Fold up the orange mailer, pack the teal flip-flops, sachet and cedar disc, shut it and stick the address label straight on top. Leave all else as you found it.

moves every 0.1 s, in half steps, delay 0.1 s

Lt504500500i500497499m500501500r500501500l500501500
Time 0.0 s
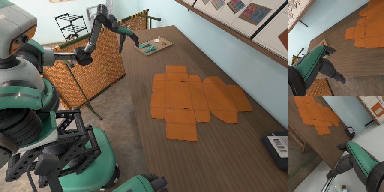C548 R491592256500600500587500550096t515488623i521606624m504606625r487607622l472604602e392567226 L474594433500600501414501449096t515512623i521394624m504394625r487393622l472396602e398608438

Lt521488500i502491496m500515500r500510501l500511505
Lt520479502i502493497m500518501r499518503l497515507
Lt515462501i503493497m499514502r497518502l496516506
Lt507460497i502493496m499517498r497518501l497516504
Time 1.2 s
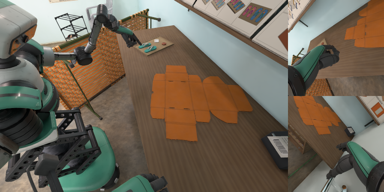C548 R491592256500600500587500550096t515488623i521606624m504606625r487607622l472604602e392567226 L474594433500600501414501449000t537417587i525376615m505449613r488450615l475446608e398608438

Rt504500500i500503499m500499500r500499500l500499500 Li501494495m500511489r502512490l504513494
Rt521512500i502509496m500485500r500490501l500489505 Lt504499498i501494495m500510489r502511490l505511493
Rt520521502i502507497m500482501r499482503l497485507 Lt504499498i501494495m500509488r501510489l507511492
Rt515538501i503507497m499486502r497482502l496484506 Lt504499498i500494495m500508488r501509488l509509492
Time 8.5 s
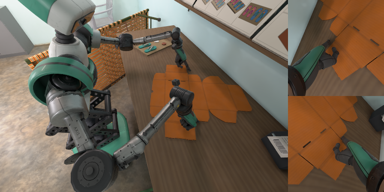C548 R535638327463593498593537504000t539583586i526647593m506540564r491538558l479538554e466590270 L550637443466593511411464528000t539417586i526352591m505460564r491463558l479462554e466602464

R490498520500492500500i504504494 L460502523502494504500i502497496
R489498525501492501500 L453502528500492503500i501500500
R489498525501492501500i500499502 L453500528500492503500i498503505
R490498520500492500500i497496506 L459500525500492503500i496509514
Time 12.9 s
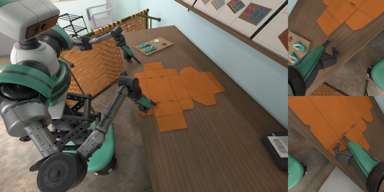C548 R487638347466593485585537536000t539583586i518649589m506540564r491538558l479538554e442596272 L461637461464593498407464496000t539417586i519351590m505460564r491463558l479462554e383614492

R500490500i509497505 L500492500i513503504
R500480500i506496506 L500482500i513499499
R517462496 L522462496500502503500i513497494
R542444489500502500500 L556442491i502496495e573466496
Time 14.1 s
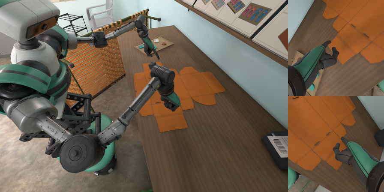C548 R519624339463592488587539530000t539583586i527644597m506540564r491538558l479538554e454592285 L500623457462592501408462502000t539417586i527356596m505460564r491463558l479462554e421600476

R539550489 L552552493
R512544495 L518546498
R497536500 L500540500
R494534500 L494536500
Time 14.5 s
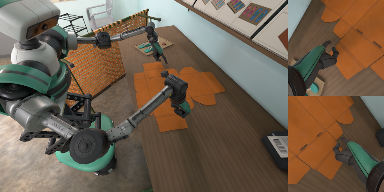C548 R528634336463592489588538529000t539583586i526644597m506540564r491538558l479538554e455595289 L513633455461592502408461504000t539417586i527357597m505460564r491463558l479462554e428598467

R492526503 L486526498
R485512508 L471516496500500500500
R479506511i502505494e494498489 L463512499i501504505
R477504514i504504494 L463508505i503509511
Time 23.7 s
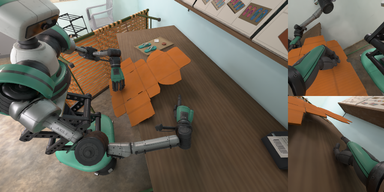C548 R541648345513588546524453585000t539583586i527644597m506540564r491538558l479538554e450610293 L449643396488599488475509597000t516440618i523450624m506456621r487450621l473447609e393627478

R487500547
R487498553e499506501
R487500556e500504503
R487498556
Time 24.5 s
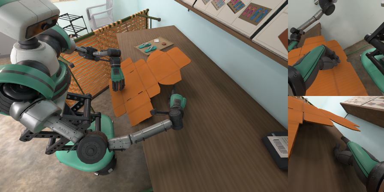C548 R537648366513588545524453585000t539583586i527644597m506540564r491538558l479538554e450614295 L449643396489599488475509597000t516440618i523450624m506456621r487450621l473447609e393627478

L499482499
L500480500500498497500r500499500
Ri500499500 L514460499497482492500
R500498500 L528442496493464483500
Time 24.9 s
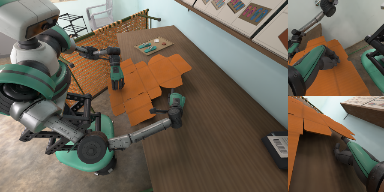C548 R536648366513588545524453585000t539583586i527644597m506540564r491538558l479538554e449614295 L449640396489599488475509596000t516440618i523450624m506456621r487450622l473447609e394626478

L536448492490452478500
Ri500501499 L539464492489448477500
L542478492490446475500
Ri500499502 L543486491490444475500
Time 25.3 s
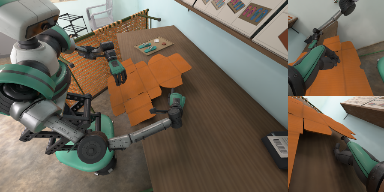C548 R536648366513588545524453585000t539583586i527643597m506540564r491538558l479538554e449614295 L457630395509598481448520583000t516440618i523450624m506456621r487449621l473447609e392626479

Ri500498503 L543492488489444474500
Ri500498504 L542496486490444472500
Ri500500501 L540500488490444472500
Ri500502498 L542506486489444474500
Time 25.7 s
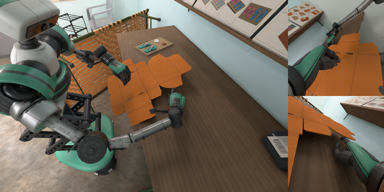C548 R536648366513588545524453585000t539583586i527642599m506540564r491538558l479538554e449614295 L468627392535592483424538553000t516440618i523450624m506456621r487449621l473447609e387634472

Ri500504495 L542512486490444475500
Ri500505494 L543516485492444474500
Ri500505494 L542526484492446474500
Ri500504494 L537538485493452478500e487522424
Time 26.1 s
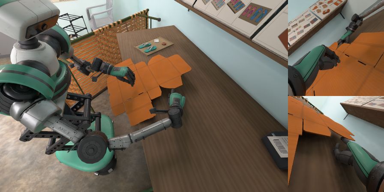C548 R536648367513588545524453585000t539583586i527644596m506540564r491538558l479538554e449614295 L478629390556582494419557516000t516440618i523450624m506456621r487449621l473447609e382644453

Ri501504494 L523540489496466483500e504508469
Ri501504493 L512538492498482490500e502502491
Ri502504493 L505540497498492496500e493502499
Ri501503494 L501544499t503480487i496515493m499504499r500504500l500504500
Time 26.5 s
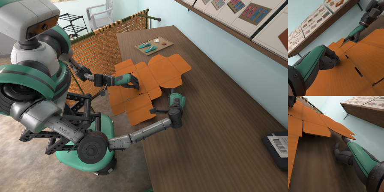C548 R536648366513588545524453585000t539583586i527649590m506540564r491538558l479538554e449614295 L485636389566574507426567493000t516440618i523450624m506456621r487449621l473447609e381647444

Ri501504493 L500538497t503485491i497512494m499503500
Lt502490494i497510495m499502501
Ri500504493 Lt502496498i496506497m500502501
Lt501501500i496503499m500501501
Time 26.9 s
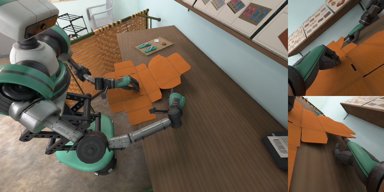C548 R536648366513588545524453585000t539583586i528649590m506540564r491538558l479538554e449614295 L484638389568573507428569492000t516439617i524451623m505453622r487453621l473451609e380647444

Lt501506503i498502500m500500502
R500496503500498500500i500503495 Lt501510505i499500500m500498503
R485484514500486500500i500502496
R469470526500474500500i501501498
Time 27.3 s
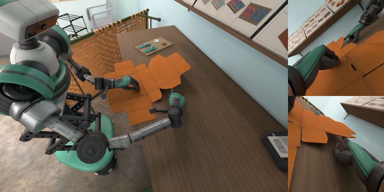C548 R536648366513588545524453585000t539583586i527650589m506540564r491538558l479538554e450614295 L484638388568573508428569492000t514439618i522448625m504453621r487453621l473451609e380647444

R469462520500472500500i503500501
R476460506500474500500i506500499
R476466494500474500500i507500499
R467472492500474500500i505496505
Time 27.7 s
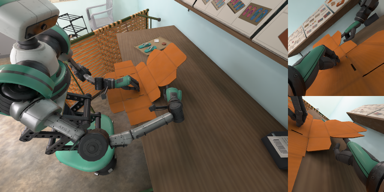C548 R529641370504588547507453588000t539583586i528648591m506540564r491538558l479538554e452611297 L484638388568573508428569492000t514439618i522448624m504453621r487453621l473451609e380647444

R461482492499472501500i501491511 Lt501510504
R460490491499472501500i498488513
R456496490500480500500i495490510 Lm500499503
R453500487500490500500t499499501i495496504e477506460
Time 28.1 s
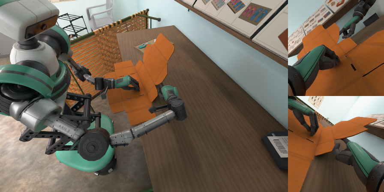C548 R521636368494588547490453588000t539583586i528639601m506540564r491538558l479538554e453610296 L484638388568573508428569492000t515439618i522448624m504453621r487453621l473451609e380647444

R451502486t497496501i496505496
R454500488499498499500t499491506i500512487
R460496488496498499500t500489507i504511488
R462492485493498499500t501489506i509504494
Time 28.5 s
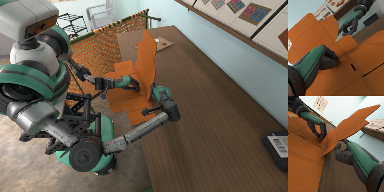C548 R511634365492588546486453587000t536582584i522642599m506540564r491538558l479538554e447611287 L484638388568573508428569492000t514440618i522448624m504453621r487453621l473451609e380647444

R464492484489498498500t501494502i512504494
R467490483484498497500t499501495i512502494
R471492485484498497500t500512493i499496504l499500500
R475492486487496496500t501510496i498492509
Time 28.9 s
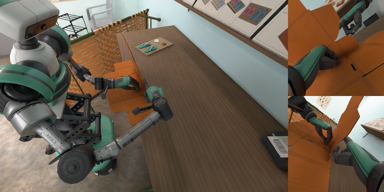C548 R503632362493592538486461591005t536574587i528647592m506540564r491538558l479538554e443609280 L484638388568573508428569492000t514440618i522448624m504453621r487453621l473451609e380647444

R484496491491496498500t502506500i499493509
R497502497t502501502i507495507 L503532503
R514510505507496501500t501500502i512494507
R530514514516498501500i512493509
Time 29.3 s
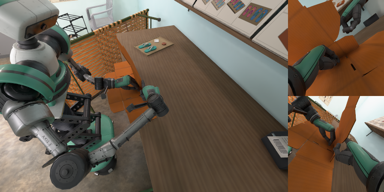C548 R499630360494594533485467593000t538583584i520645595m506540564r490538558l478538554e441607277 L484638388568572508428569492000t514440618i522448624m504453622r487453621l473451609e380647444

R542518519520498502500t501500501i512491509
R546520520520498502500i511491509
R551520519i510493505e526506542
R553518518504500498500t499500501i503500499e532496545
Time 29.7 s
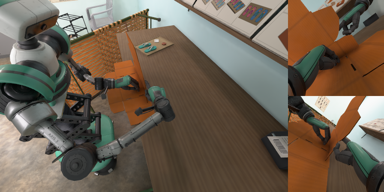C548 R506633364492589545486454588000t539583585i532639602m506540564r490538558l478538554e445611284 L484638388568573508428569492000t514440618i522448624m504453621r487453621l473451609e380647444

R556520521t497498500i494506493e534494549
R555520523499504499500t499493504i488509490e532492548 L504524501
R548516519497510497500t500489507i488510488 L504506501
R540508512497516497500t501489507i488509488 L502486504499504507500
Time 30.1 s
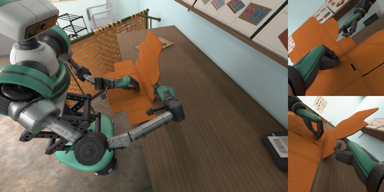C548 R517635367492588547487452587000t536584582i528642598m506540564r490538558l478538554e452609294 L484638388568573508428569492000t514440618i522448624m504453622r487453621l473451609e380647444

R523506504499512499500t501491505i494505494 L497470516505518512500
R509502502t499500499i502499501 L490460529511534518500r500496500l500496500
Rt500507497i510493510 L486468536513546522500t501507503i499501500e526462596
Rt501509496i510493509 L485480538513550525500t501506503e528448609
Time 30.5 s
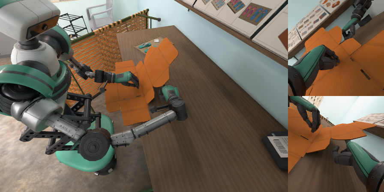C548 R523636368495588547493453588006t537574588i518649589m506540564r490538558l478538554e453609296 L484633392562578503422562504000t514441618i522449624m504455622r487453621l473450609e383646450

Rt501506498i505496505 L485490538514550526500t502505502i498502499
Rt501503500i501499501 L485494538514550526500t502503502i498503499m500498502
Rt501502501 L485498538514550526500t502502501m500498501
Rt501501501 L485500538514550526500t502501501i499504499
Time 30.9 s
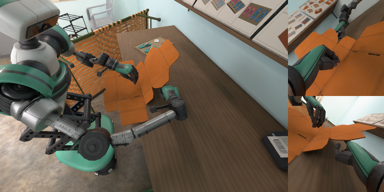C548 R523636368496588547493453588000t538582585i527643597m506540564r490538558l478538554e453609296 L480631399545589492420544540000t514441618i522450624m504455622r487449621l473447609e388633472

L486504536514550526500t502500500i499504498m500498501
L486508536514550526500t502499500i499505498m500499501
L486514536514550526500t502498499
L486518533513548525500t503497499i498506498
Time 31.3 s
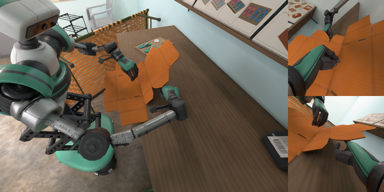C548 R523636368496588547493453588000t539583586i527643597m506540564r490538558l478538554e453609296 L476632407524597491434524571000t514441618i522450624m504455622r487449621l473447609e393619485

L490524526510538519500t503496498i498506497m500500501
L494530516506524514500t503495497i498507496
L496532507503512508500i498508496
L499530501t504493496m501500500
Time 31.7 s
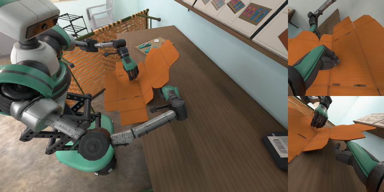C548 R523636368496588547493453588000t539583586i527643597m506540564r490538558l478538554e453609296 L473637413508599494454509588000t514441618i521450624m504455622r487449621l473447609e397615486

R504502501500504500500 L497538503t504492496i499507497m501500500
R514506505500510500500i499501499 L497548503501500501500t504491495i499507497m500501500
R523510507500514500500 L497548506t504490495i499507498
R526512507500514500500 Lt504489494
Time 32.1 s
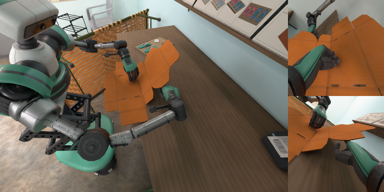C548 R524636368498588547496453588000t539583586i527643597m506540564r490538558l478538554e453609296 L474638412509599492456511589000t514441618i521453621m504456621r487449621l473447609e396616485

R497500500500496500500 L503502503500500500500t504491495i499505499
R487494499 Lt503500499i499501501m500496502r500498500l500499500
Ri501500501 Lt502513504i500496502m500492503r500497500l500497500
Lt502519506i500494502m500489504r500496500l500496500
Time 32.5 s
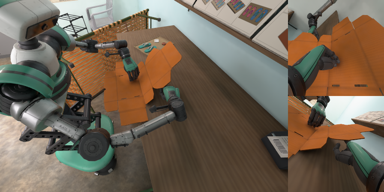C548 R525637369498588547497453588000t539583586i526644596m506540564r490538558l478538554e453610296 L474638412508599491456512589000t513441618i521452623m504457621r487449621l473447609e397616485

Ri500499501 Lt501519507
Ri500500499 Ll500499500
R503500497i500500499
R508500483 L500500500i500494503
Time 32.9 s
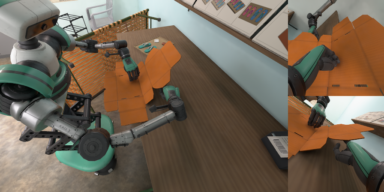C548 R525637369498588547497453588000t539583586i527643597m506540564r490538558l478538554e453610296 L474638412509599491456512589000t514443617i522451623m505457620r487445621l473443609e396616485

R515500465 L497496500501502501500
R519500455 L487496499503512503500i500495502
R519500455 L477500501504520504500
R510492453 L482510502503516503500
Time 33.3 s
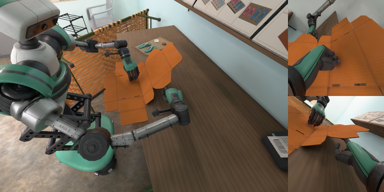C548 R527637363498588547497453588000t539583586i527643596m506540564r490538558l478538554e453608296 L473637412508599492459510591000t514443618i522450624m505457620r487445621l473443609e397615486

R504484450 L492520500
R501478448 L496526502
R497478452 L497534503
R498486469 L502534504503500503500i500493503
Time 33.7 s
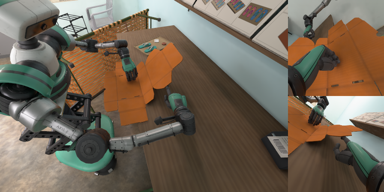C548 R529634352498588547497453588000t539583586i527643596m506540564r490538558l478538554e453606293 L471638412507599492466510593000t514443618i522452623m505457620r487445621l473443609e397615486

Ri500500501 L507534507i500492504
L516534509i500490505
L523534513i499488505
L530536514i499486505
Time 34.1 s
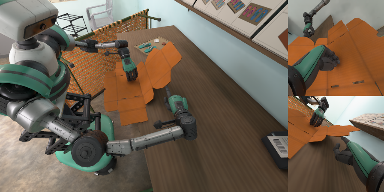C548 R528631348499588547497453588000t539583586i527644597m506540564r490538558l478538554e452605291 L471638412506599492466510594000t514443618i522453623m505457620r487445621l473443609e398616485

Ri501501498 L532536512i499485504
Ri501504494 Li498484504
Ri502504493 Li498483504
Li498482505
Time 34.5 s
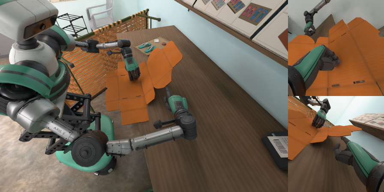C548 R528631348498588547497453588000t539583586i527644596m506540564r490538558l478538554e453605291 L475638413506599492466510594000t514443618i521452623m505457619r487445621l473443609e400616484

Ri501500500 Li497481506
Ri499497505 Li497480506
Ri498496507 Li496479506
R509506502 L512536508i496477505
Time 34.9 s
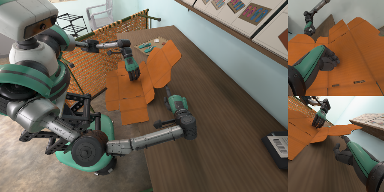C548 R528631348499588547497453588000t539583586i528646594m506540564r490538558l478538554e453605291 L475637413506599492466510594000t514444618i521451623m505457619r487445621l473443609e400615484

R510508504i500499501 Li496476505
R510508504i501501499 Li496475505
Ri501503496 L510536507i496475505
Li498481505
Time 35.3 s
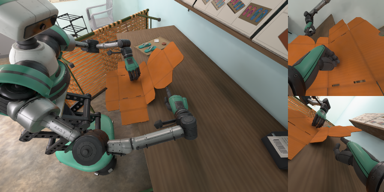C548 R528632348498588547497453588000t539583586i526642599m506540564r490538558l478538554e453605292 L475637413506599492466510594000t513444618i521451623m505457619r487445621l473443609e400616484

Ri501505494 Li499485504
R507504501499500501500i501505494 Li499484505
R502506477493504502500i501504493e493490481 L512536508i499482505
R493510448486508504500i501504493e478490456 L518536510i499481506
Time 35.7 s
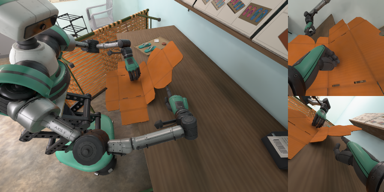C548 R529632348498588547497453588000t539583586i527646593m506540564r490538558l478538554e453605292 L475638413506599492466510594000t514444618i521451623m505457619r487445621l473443609e400616483

R477516439475516504500i500502498 L522538512i499479506
R459524455465524506500i500500499 L525540511i498478506
R446524476459526506500i499498503 L522540512i498477506
R441526490459526506500i499496505 Li498476506
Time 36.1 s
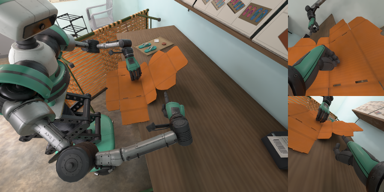C548 R523634336501595530509470595000t539583586i527648591m506540564r490538558l478538554e445603279 L477637413506599492466510594000t514444618i521451623m505457619r487445621l473443609e402615483

R442528502459528506500 Li498475505
R444526509461528508500 Li497474505
R459520528473518506500i500499501 Li497473505
R481510551
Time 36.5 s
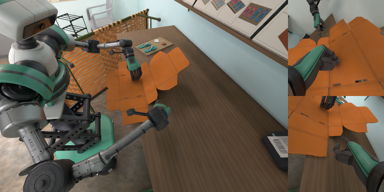C548 R509639334499600500529500596000t539583586i526644596m506540564r490538558l478538554e435597267 L478637413506599491466510594000t514443618i521450623m505457619r487445621l473443609e402615482

R490496544
R484484521499500501500i503502498 Li496472505
R483482504502498504500i504503497
R485486502510494509500i505503497 Li496471506
